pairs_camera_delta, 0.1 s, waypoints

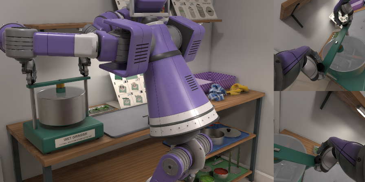R -259 -92 1507, 1 97 26, -39 -24 89, 35, tips 13 21 124, 24 71 125, 6 71 125, -11 43 55. L -466 -47 1343, 1 97 25, 11 25 -96, 34, tips 14 -22 124, 24 -71 125, 6 -71 125, -10 -43 56. Base. Camera 610, 0 -97 -26

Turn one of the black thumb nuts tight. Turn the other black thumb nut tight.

R: position x=+1 y=+0 z=+0 rotation rx=-0.2 ry=-13.3 rz=-3.6 grip=+2 thumb thumb_x=+0 thumb_y=-1 thumb_z=+0 index index_x=+0 index_y=+0 index_z=+0 middle middle_x=+0 middle_y=+0 middle_z=+0 ring ring_x=+0 ring_y=+0 ring_z=+0 | L: position x=+1 y=+0 z=+0 rotation rx=+0.2 ry=-12.9 rz=-3.5 grip=+2 thumb thumb_x=+0 thumb_y=+2 thumb_z=+0 index index_x=+0 index_y=-1 index_z=+0 middle middle_x=+0 middle_y=+0 middle_z=+0 ring ring_x=+0 ring_y=+1 ring_z=+2 | base forward=+0 left=+0 turn_left=+0.0
